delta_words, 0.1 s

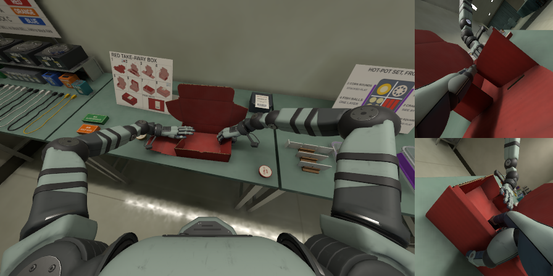R 93 579 388, -11 99 2, -99 -11 13, 38, tips 13 13 104, 18 63 105, 4 64 104, -10 63 103. L -137 602 426, 48 88 6, -87 48 -9, 23, tips 41 -89 62, 22 -120 81, 4 -128 86, -15 -121 83. Base. Head 0 54. Camera 1431, 0 81 59, 100 0 0

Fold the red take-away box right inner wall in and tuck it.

R left 2 down 1 tipaway 0 close 17t500513498i500494499m500496500r500497500 L left 1 down 5 near 1 tipnear 1 open 1t501500500i500500500m500500500r500501501
